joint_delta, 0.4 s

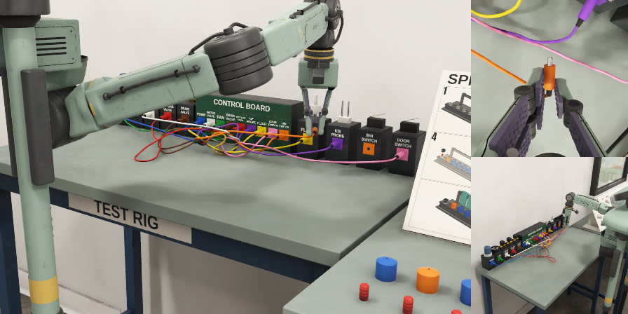R joints 68 107 -82 84 108 -96 -16, 743 -214 113, 5 4 -100, 57 -82 0, 12. Torso joints 619. Base. Camera -339 -953 394, 72 65 -26, 67 -74 1

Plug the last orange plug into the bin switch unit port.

R473486469410469510578495 B500500500
